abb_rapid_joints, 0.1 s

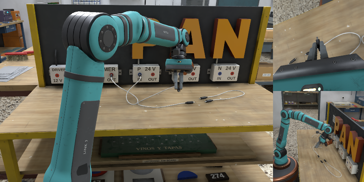R joints 57 11 91 -17 105 -33, 336 -546 91, -48 22 -85, 42 91 0, 11. Camera -458 -14 440, 86 -36 -37, -38 -92 1
MoveAbsJ [57.2,11.1,91.0,-17.2,104.9,-32.6], vmax, fine, tool0;
g_MoveTo 10.5;

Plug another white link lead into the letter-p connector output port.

MoveAbsJ [59.9,12.1,89.7,-7.4,109.9,-13.4], vmax, fine, tool0;
g_MoveTo 0.0;
